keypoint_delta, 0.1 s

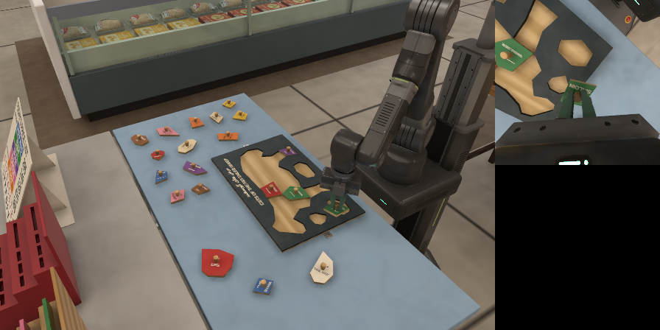R 261 857 841, 1 100 -1, 94 -1 -34, 13. Base. Camera 945, -1 64 77, 100 1 0

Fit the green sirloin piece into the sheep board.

R463499536510500498485501505 B500500500
